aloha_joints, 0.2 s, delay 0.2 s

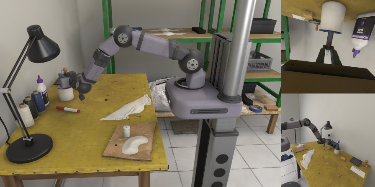R joints 8 64 82 -126 63 -27, 695 -287 147, 58 -81 -8, 81 58 0, 21. Torso joints 744. Camera 317 886 563, -4 -91 -42, -100 5 0
[0.136, 1.112, 1.432, -2.193, 1.103, -0.476, 0.16, 0.744]

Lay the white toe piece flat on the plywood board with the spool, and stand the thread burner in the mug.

[0.137, 1.226, 1.363, -2.213, 1.129, -0.434, 0.10, 0.744]
